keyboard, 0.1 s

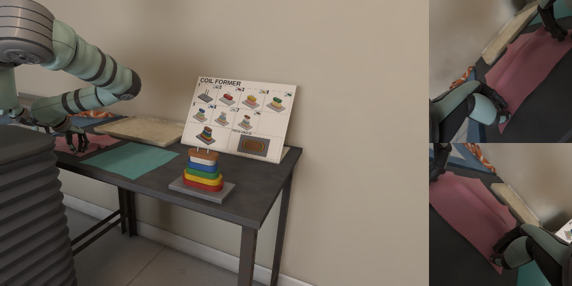R -492 393 964, 1 100 1, 45 -2 89, 9, tips 13 30 104, 18 49 106, 3 54 106. L -663 394 1038, 0 100 1, -45 1 -89, 8, tips 13 -30 104, 18 -49 105, 4 -53 106. Base. Camera 407, 1 34 94, 100 -3 0

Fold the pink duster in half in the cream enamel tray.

R> a3 s7 x2 thumb 0 -1 0 middle 0 -1 -1 L> a2 r1 s4 x1
